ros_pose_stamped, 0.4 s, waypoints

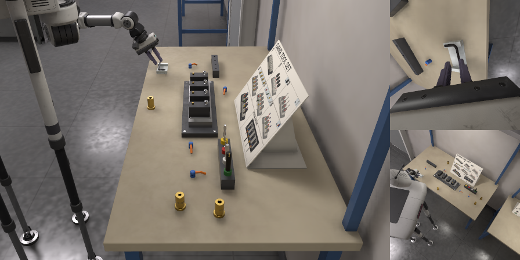R 646 117 909, 45 -22 -86, -78 37 -50, 20. Base. Camera 122 -1378 1610, 35 74 -57, 90 -44 0
pose: {position: {x: 0.6457, y: 0.1167, z: 0.9092}, orientation: {x: -0.514, y: 0.817, z: -0.221, w: 0.139}}
gripper: {position: 0.0196}
base: {forward: 0.0000, left: 0.0000, turn_left: 0.000}

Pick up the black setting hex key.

pose: {position: {x: 0.6494, y: 0.1168, z: 0.8843}, orientation: {x: -0.514, y: 0.817, z: -0.220, w: 0.140}}
base: {forward: 0.0000, left: -0.0008, turn_left: 0.000}
